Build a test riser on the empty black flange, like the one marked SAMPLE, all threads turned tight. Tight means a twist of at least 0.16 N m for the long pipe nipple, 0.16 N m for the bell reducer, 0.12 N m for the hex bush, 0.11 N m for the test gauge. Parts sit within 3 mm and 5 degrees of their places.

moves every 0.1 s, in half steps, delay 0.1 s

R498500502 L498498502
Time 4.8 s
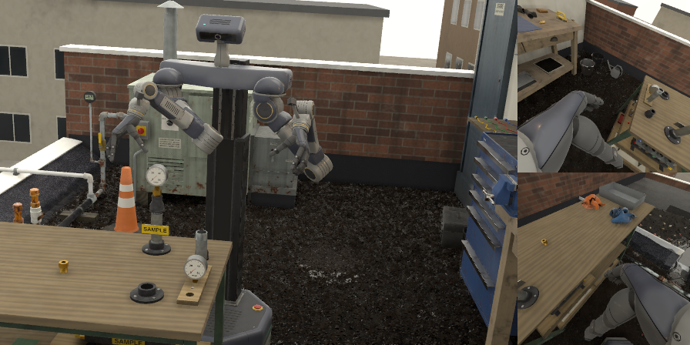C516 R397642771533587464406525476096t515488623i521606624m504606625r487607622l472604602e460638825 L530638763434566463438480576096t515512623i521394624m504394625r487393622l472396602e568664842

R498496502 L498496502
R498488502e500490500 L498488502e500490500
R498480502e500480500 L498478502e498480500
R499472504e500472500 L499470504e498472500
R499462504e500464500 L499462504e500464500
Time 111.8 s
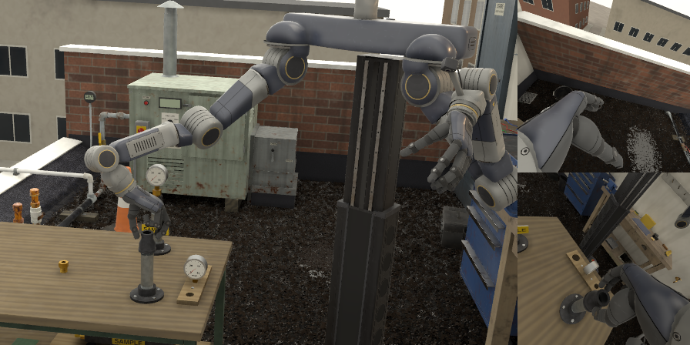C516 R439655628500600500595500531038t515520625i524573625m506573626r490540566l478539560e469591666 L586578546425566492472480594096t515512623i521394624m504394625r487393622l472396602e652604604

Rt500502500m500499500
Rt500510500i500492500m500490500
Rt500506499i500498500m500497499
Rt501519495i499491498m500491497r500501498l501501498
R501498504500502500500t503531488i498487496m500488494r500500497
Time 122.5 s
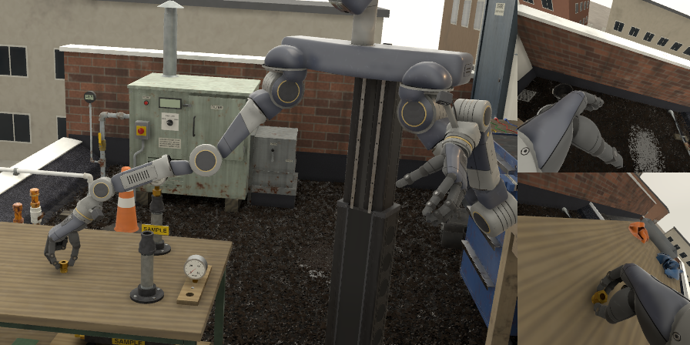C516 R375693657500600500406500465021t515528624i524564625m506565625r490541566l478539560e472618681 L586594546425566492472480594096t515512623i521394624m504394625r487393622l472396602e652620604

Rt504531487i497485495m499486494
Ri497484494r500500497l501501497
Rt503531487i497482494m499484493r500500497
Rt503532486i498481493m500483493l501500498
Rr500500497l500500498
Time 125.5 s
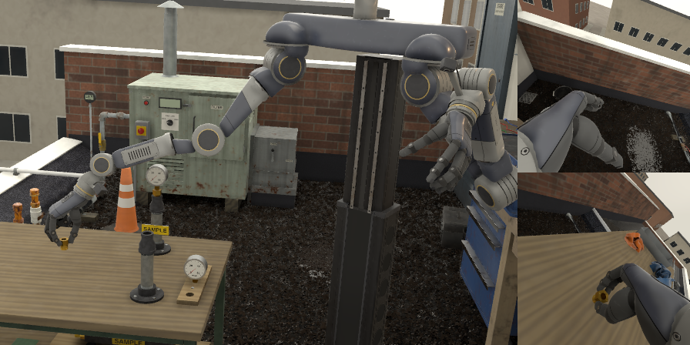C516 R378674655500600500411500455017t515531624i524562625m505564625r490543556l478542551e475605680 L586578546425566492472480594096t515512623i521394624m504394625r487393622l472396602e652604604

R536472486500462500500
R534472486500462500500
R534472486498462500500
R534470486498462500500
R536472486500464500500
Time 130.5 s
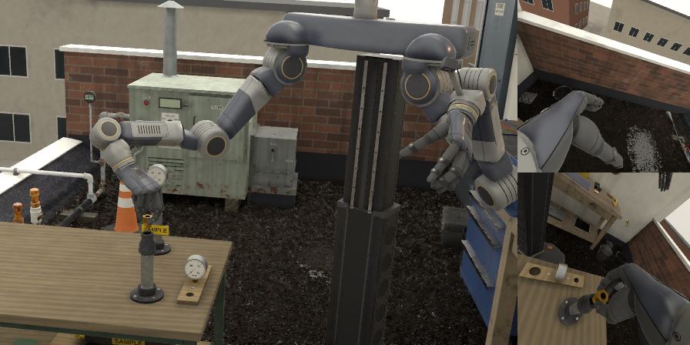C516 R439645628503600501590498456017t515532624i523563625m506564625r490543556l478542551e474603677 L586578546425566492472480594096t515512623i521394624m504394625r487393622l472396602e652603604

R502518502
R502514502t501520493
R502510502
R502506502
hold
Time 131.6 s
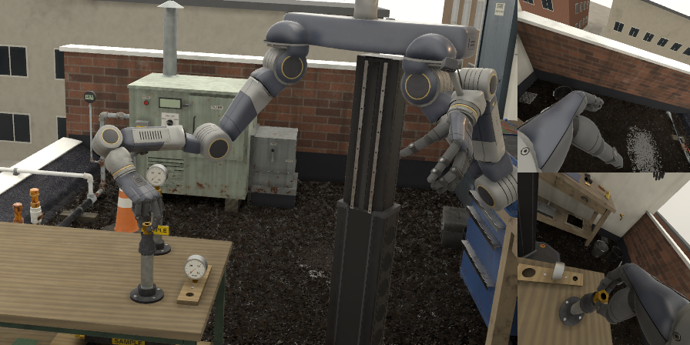C516 R439649628503600501578498438017t514532624i523563625m506564625r490543556l478542551e480609680 L586578545425566492472480594096t515512623i521394624m504394625r487393622l472396602e652603604

R503500504500600500500i499490496m500489495
R503500504500602500500
R503500504500602500500
R504500502500602500500
R504500502500602502500t504522492i498489497m500486494
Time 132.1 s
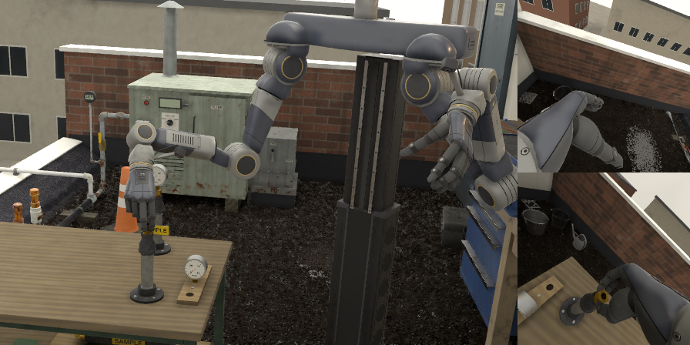C516 R439649628503600498496498400017t513532623i524562625m506565625r490543556l478542551e504622687 L586578545425566492472480594096t515512623i521394624m504394625r487393622l472396602e652603604

R504500502500600502500t504523491i497488496
R502500502500598500500m499485494
R502498502500598500500m499486494
R502498502500600502500e531504494
R502498500500600502500
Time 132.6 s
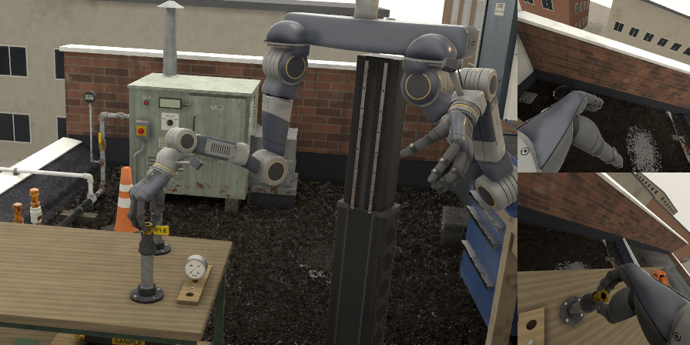C516 R440649628500600497417498444016t514532623i524563625m506565625r490543556l478542551e518625691 L587578545425566492472480594096t515512623i521394624m504394625r487393622l472396602e652603604

R502498500500600500500
R500498502500602500500
R500498502500602500500e471484428
R500498502500602500500t504522492
R500498502500602500500
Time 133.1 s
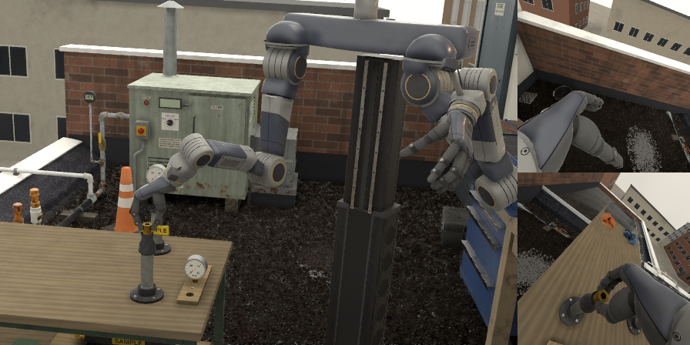C516 R440649627497600498406498535017t515532623i524563625m506564625r490543556l478542551e513622676 L586578545425566492472480594096t515512623i521394624m504394625r487393622l472396602e652603604

R498498502500602500500
R498496502500600500500
R498496504500600500500
R498496504500600500500
R497496506500596500500e453422426
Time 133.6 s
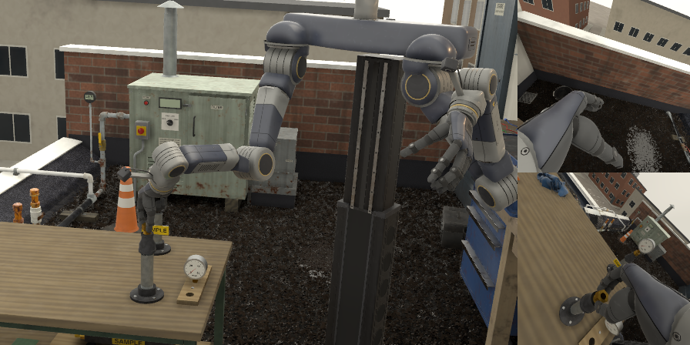C516 R439649627497600501475498597017t515532624i523563625m506564625r490543556l478542551e501607653 L586578545425566492472480594096t515512623i521394624m504394625r487393622l472396602e652603604

R497496506500580500500t502522492i498489496m500488495e464426437
R499496504500560500500
R501496504500534500500e478464479
R501496504498512500500
hold
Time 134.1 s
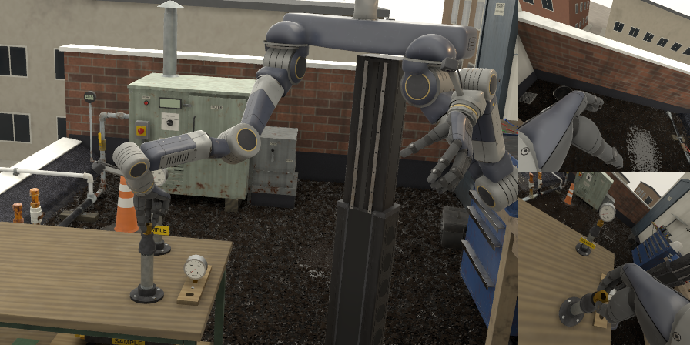C516 R439649627498600503531497595017t514532624i523563625m506564625r490543556l478542551e495595643 L586578545425566492472480594096t515512623i521394624m504394625r487393622l472396602e652603604

hold
Rt502513496i499494498m500493497
Rt500502500i500499500m500499500
Rt500499500i500501500m500501500
R502496502500496500500t500498500i500502500m500502500
R502498502500478500500t500497500i500504500m500503500
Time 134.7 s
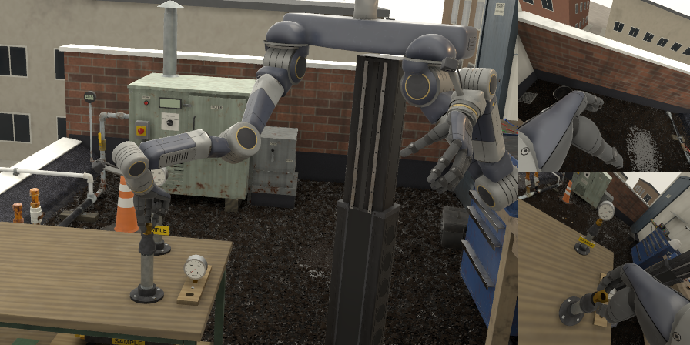C516 R439649627498600503531498595021t514529624i524564625m506565625r490543556l478542551e495595643 L586578546425566492472480594096t515512623i521394624m504394625r487393622l472396602e652603604

R502500502500458500500t500494500i500506500m500506500r500499501l500499501
R504500502500430500500t500493500i500506500m500506500r500497503l500499504
R503500504500404500500m500504500r500498506l500499503
R503500504500392500500i500502500r500499504l501499505
R503500504500392500500i500501500r500500503l501499504
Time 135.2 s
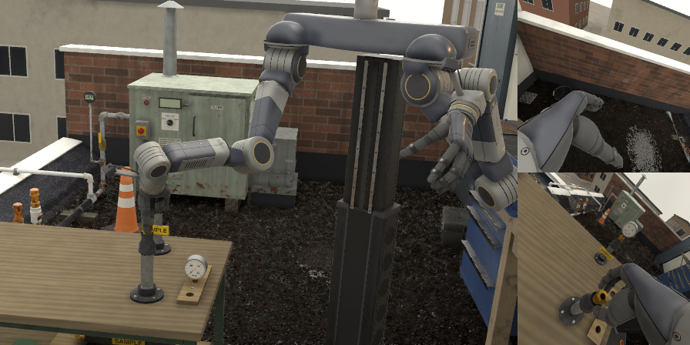C516 R439649627497600501470498595035t514522624i524571625m506572625r490540560l478540554e509611654 L587578545425566492472480594096t515512623i521394624m504394625r487393622l472396602e652603604

R501500504500392500500r500500502l501499504
R499500504500392500500r500500502
R499500504500392500500r500500502
R499500504500392498500r500500502l500500501
R499498504500394500500r500500502
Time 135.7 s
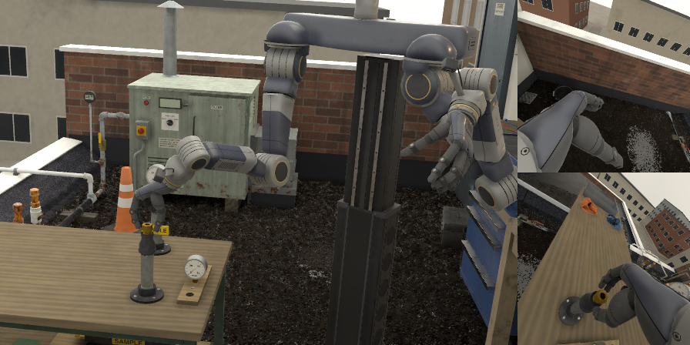C516 R440649627498600499403499523036t514521624i524572625m506572625r490540564l479539559e518623679 L587578546425566492472480594096t515512623i521394624m504394625r487393622l472396602e652603604

R499498506500396500500r500500502
R497498506500398500500e497504538
R497500506500400500500e479502524
R498500504500400500500e462498511
R498502504500398500500
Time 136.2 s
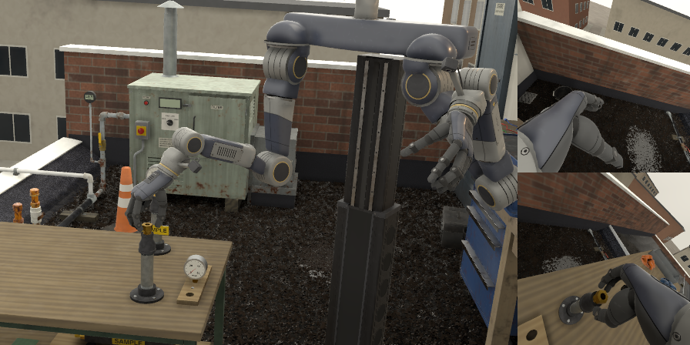C516 R440649628500600499426499432036t514521624i524572625m506572625r490540566l479539559e516624689 L587578546425566492472480594096t515512623i521394624m504394625r487393622l472396602e652603604

R495500505500396500500
R496500503500392500500e414480477
R496498503500390500500
R497498506500392500500
R499498504500392500500
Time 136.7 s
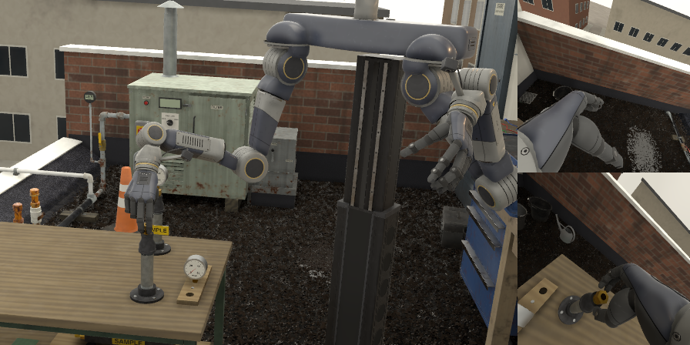C516 R439649628500600500518500402036t514521624i524572625m506572625r490540566l479539559e494618683 L586578545425566492472480594096t515512623i521394624m504394625r487393622l472396602e652603604

R500498502500390500500
R500498502500390500500
R502498502500392500500
R502500502500392502500
R502500502500392502500
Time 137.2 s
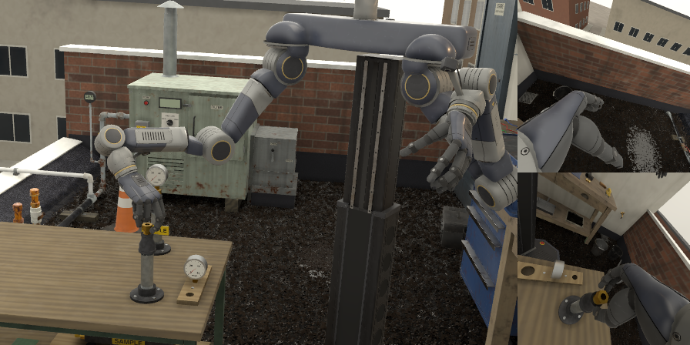C516 R439649628500600500594500465036t514521624i524572625m506572625r490540566l479539559e473601674 L586578546425566492472480594096t515512623i521394624m504394625r487393622l472396602e652604604

R502498502500408500500
R502498502500432500500e477456473
R502498502498458500500
hold
hold
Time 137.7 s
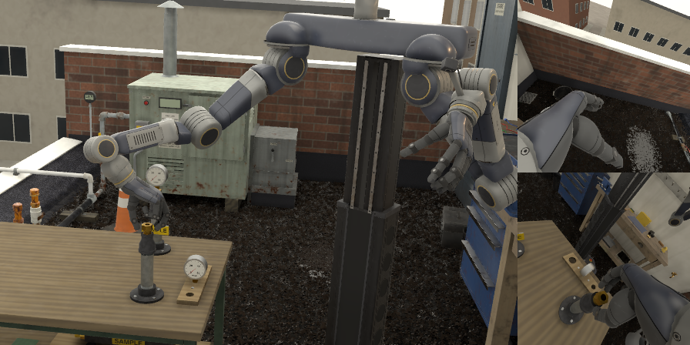C516 R439649628500600500595500530036t514521624i524572625m506572625r490540566l479539559e468592668 L586578545425566492472480594096t515512623i521394624m504394625r487393622l472396602e652604604

R502500502
hold
hold
hold
R502498500
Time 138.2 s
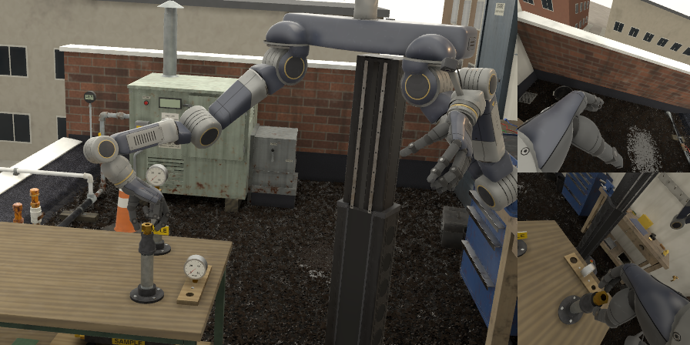C516 R439649628500600500596500529036t514521624i524572625m506572625r490540566l479539559e468592668 L586578546425566492472480594096t515512623i521394624m504394625r487393622l472396602e652603604

hold
hold
Rt501501500i500499500m500499500
Rt501509500i500491500m500491500
Rt501504500i500498500m500498500
Rt501517496i499492498m500492497r500501498l500500498
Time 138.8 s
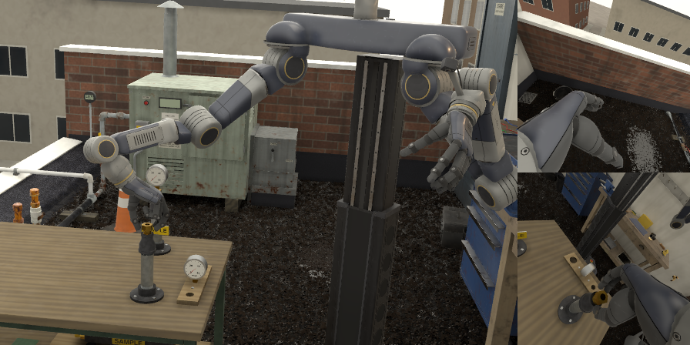C516 R439649628500600500596500529025t515527624i524566625m506567625r490540566l479539559e468592668 L586578546425566492472480594096t515512623i521394624m504394625r487393622l472396602e652603604

R504500502500504500500t500503500i500495500m500495500r500501500l501500500
R504498502500516500500t499497501i500497501m500496501r500500501l500500501
R504498502500534500500t500503499i500501500m500501500r500500501l500500501
R502500502500566500500t502521493i499494497m500494496r500500498l500500498
R502500502500596500500t504533486i498486494m499487493r500500497e521552555
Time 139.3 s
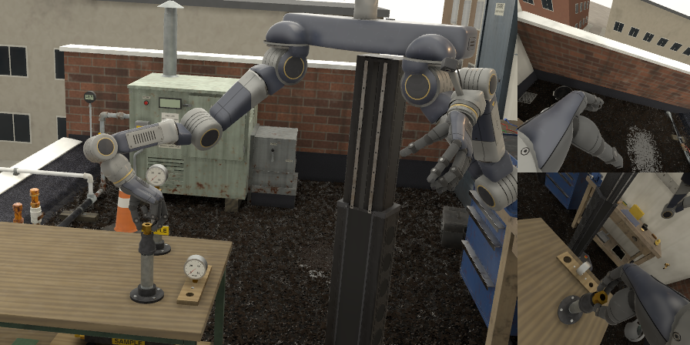C516 R439650628500600500600500501020t515529624i524564625m506564624r490541566l478539559e469596672 L586578546425566492472480594096t515512623i521394624m504394625r487393622l472396602e652604604

R501500504500608500500t504534485i497483494m499485493r500500497l501500497
R504498502498610500500t504533485m499485493r500500497l501501497
R504498502498610502500t504534485i497482494m500483493r500500497
R504498501500610500500t504533485r500500497l500500498
R502498500500610500500t504532486i498483494r500500497l500500498
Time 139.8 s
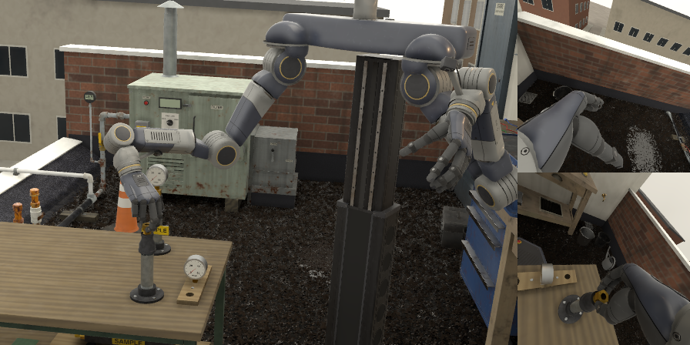C516 R439650628500600500552500415016t515531623i524562625m507563624r490540561l479540555e486614685 L586578546425566492472480594096t515512623i521394624m504394625r487393622l472396602e652603604

R502498500500608500500t504529488i497486495m499485494l500500498
R502498502500608500500t503525490i497488496m498488495r500501497l500501498
R502500502500608500500t503523492i497490496m498489496l500501498
R502500502500608500500t503520493
R502498502500606500500t502518494i499491497m500490496r499501499l500501499
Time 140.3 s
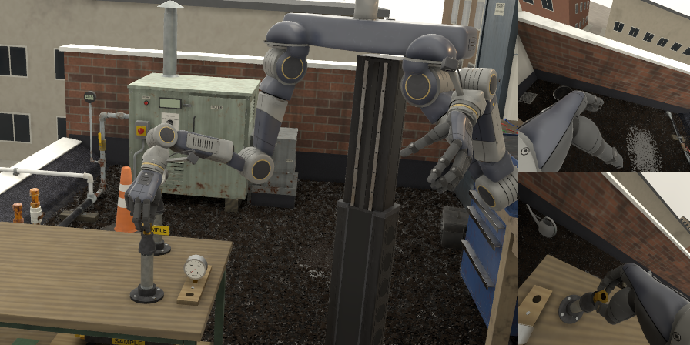C516 R439650628500600500454500411017t515531623i523563625m505564625r490541557l478541552e510624690 L587578546425566492472480594096t515512623i521394624m504394625r487393622l472396602e652603604

R500498500500604500500i499490497e547506498
R500500502500604500500t502521493i499488496m500489495r500501499e533502480
R502500502500604500500t502522492m500488495r500501499
R502500502500606500500t502523492
R500500502500608500500t502522492e479488441
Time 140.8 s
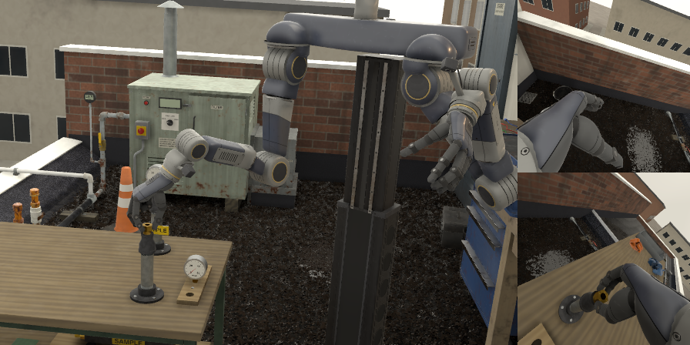C516 R439650628500600500401500490017t515532624i525563625m506564624r490542556l478542551e516624686 L586578545425566492472480594096t515512623i521394624m504394625r487393622l472396602e652603604

R499500504500610500500
R499498504500610500500t502521492
R499498504500610500500t501520493i497490497m500489496
R499500504500610500500t501522492i497489496m500488495
R499498504500610500500
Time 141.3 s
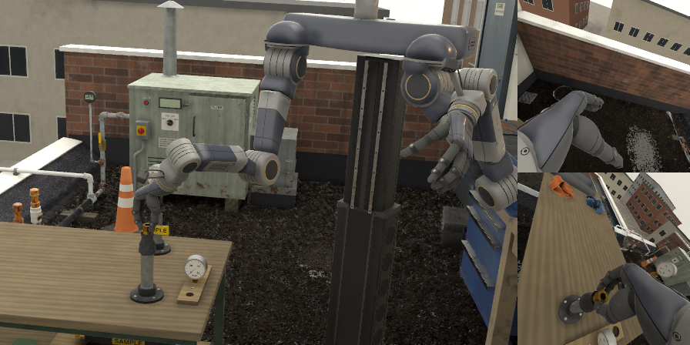C516 R439650627499600500441500580017t516531624i524563625m507563624r490543556l478542551e507616663 L586578545425566492472480594096t515512623i521394624m504394625r487393622l472396602e652603604

R501498506500604498500
R499498506500596498500
R501498506500586500500e464432437
R501498506500570500500e476438449
R503498504500548500500i498491497m499489495
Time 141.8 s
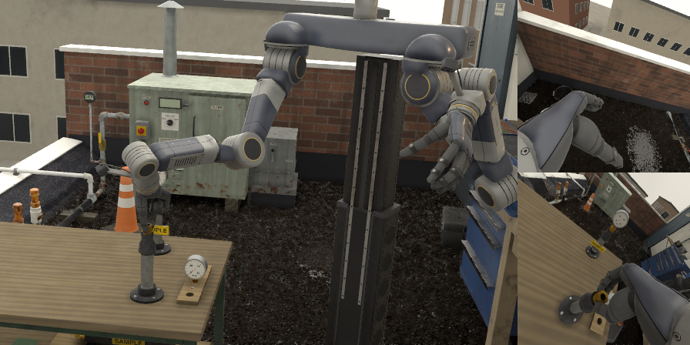C516 R439650628500600500521500598017t515531624i524562624m507563624r490543556l478542551e497599645 L586578545425566492472480594096t515512623i521394624m504394625r487393622l472396602e652604604

R503498504500522500500
hold
R503498504498500502500
hold
R503498504500500500500
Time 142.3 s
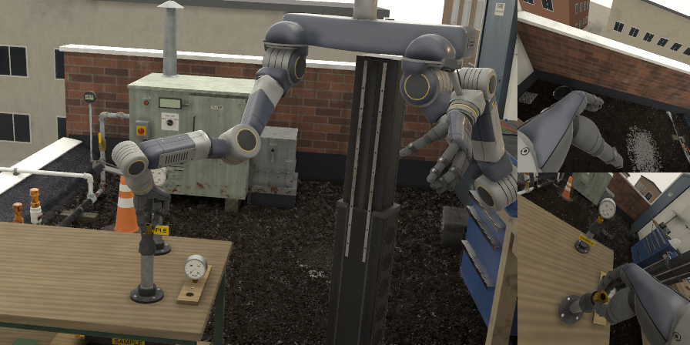C516 R439650627500600500531500595017t516531624i524563625m506563624r490543556l478542551e496597644 L586578546425566492472480594096t515512623i521394624m504394625r487393622l472396602e652604604

hold
hold
Rt500514496i499494498m500493497
R503498504498496500500t500502500i500499500m500499500
R503498504498492500500t500499500i500501500m500501500
R501498504500484500500t500498500i500503500m500503500
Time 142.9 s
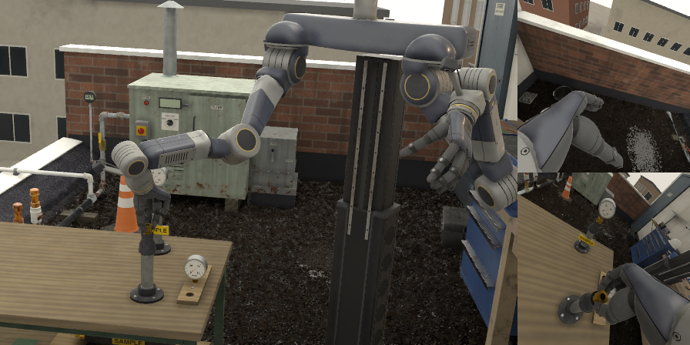C516 R439650628500600500530500595019t516529624i524563625m506563625r490543556l478542551e496597644 L586578546425566492472480594096t515512623i521394624m504394625r487393622l472396602e652604604

R501500504500462502500t499497500i500504500m500504500
R499502504500438502500t499494499i500506500m500507500r500499501l500499501e544540518
R499502504500416500500t499494499i500506500r500497503l500500503
R500500502500400500500t499495500r500498506l500499504
R502500502500392500500t499498501m500502501l501497504
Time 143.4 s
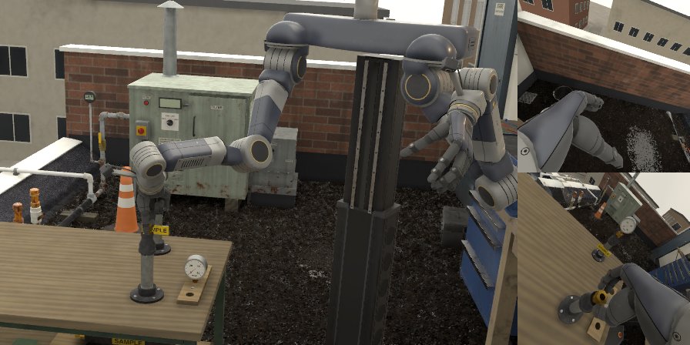C516 R439650628500600500477500597034t516522624i524571625m506571625r490540558l478541553e508609653 L587578545425566492472480594096t515512623i521394624m504394625r487393622l472396602e652603604

R499500504500392500500r500500503l501498504
R499500504500392500500t500501500r500500502l501499504
R500500502500392500500r500500502
R500498502500392500500r500500502
R500498502500394500500r500500502l500500501
